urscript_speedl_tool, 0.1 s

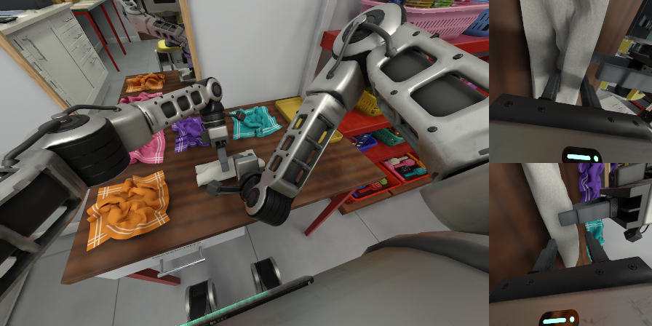R -17 370 293, -27 52 81, -16 -85 50, 51. L -63 387 313, 16 85 -50, 27 -52 -81, 35. Base. Head -17 50. Camera 1160, 0 77 64, 100 0 0

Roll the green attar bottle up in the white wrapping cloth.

speedl(in_tool([0.001, 0.001, 0.024, 0.00, 0.00, 0.00]), a=5) # right
rq_move(137) # right
speedl(in_tool([0.000, 0.000, 0.000, 0.00, 0.00, 0.00]), a=5) # left
rq_move(189) # left
set_base([0.000, 0.000, 0.00])
set_head([0.00, 0.00])
